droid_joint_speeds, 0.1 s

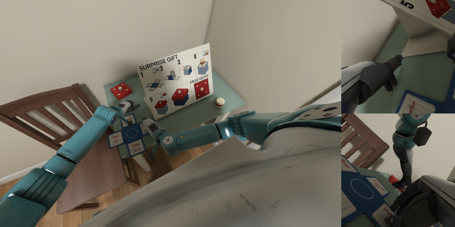R joints 29 29 -81 98 -43 -59 95, 442 -66 20, 50 9 -86, 85 16 51, 8, tips 15 38 123, 21 61 125, 4 61 125. L joints 48 6 -64 60 25 -41 19, 562 -9 18, 10 0 -99, -82 57 -9, 0, tips 64 -96 80, 23 -80 105, 5 -84 111. Torso joints 363. Base. Camera 110 -33 626, 48 -26 -84, -48 -88 0

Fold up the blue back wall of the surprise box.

[0.00, 0.00, 0.00, 0.01, 0.00, 0.00, 0.00, 0.68, 0.000, -0.017, -0.007, 0.000, 0.000, 0.000, 0.000, 0.000, 0.000, -0.05, -0.03, -0.01, -0.09, -0.04, 0.09, 0.00, 1.00, 0.000, 0.000, 0.000, 0.000, 0.000, 0.000, 0.000, 0.000, 0.000, -0.001, 0.000, 0.000, 0.00]
